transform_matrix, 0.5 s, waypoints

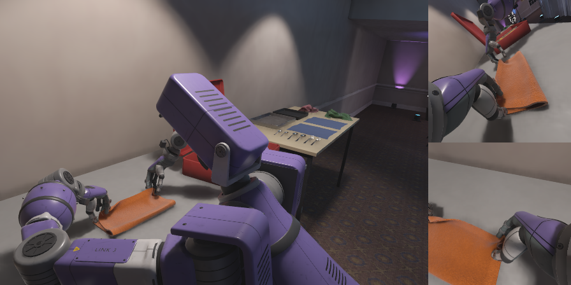R 550 -292 41, -24 47 -85, 91 -20 -37, 30, tips 15 26 125, 21 72 125, 4 70 124, -12 68 122. L 597 -53 37, 2 -20 -98, -6 98 -20, 30, tips 15 -27 124, 21 -71 125, 3 -73 126, -13 -68 122. Base. Camera -57 602 604, 37 -88 -31, -91 -41 9
right matrix: 0.343 0.908 -0.241 0.550 0.860 -0.201 0.469 -0.292 0.377 -0.368 -0.850 0.041; gripper: 0.030; thumb: 0.015 0.026 0.125; index: 0.021 0.072 0.125; middle: 0.004 0.070 0.124; ring: -0.012 0.068 0.122
left matrix: -0.998 -0.062 0.016 0.597 -0.064 0.977 -0.203 -0.053 -0.003 -0.203 -0.979 0.037; gripper: 0.030; thumb: 0.015 -0.027 0.124; index: 0.021 -0.071 0.125; middle: 0.003 -0.073 0.126; ring: -0.013 -0.068 0.122
base: 0.000 0.000 0.000

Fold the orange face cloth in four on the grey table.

right matrix: 0.201 0.966 -0.163 0.560 0.923 -0.131 0.363 -0.300 0.329 -0.223 -0.918 0.078; gripper: 0.040; thumb: 0.015 0.021 0.124; index: 0.019 0.075 0.125; middle: 0.005 0.079 0.125; ring: -0.012 0.072 0.122
left matrix: -0.999 -0.032 0.011 0.606 -0.033 0.983 -0.178 -0.048 -0.005 -0.178 -0.984 0.066; gripper: 0.058; thumb: 0.015 -0.014 0.124; index: 0.020 -0.084 0.124; middle: 0.005 -0.089 0.124; ring: -0.013 -0.080 0.122
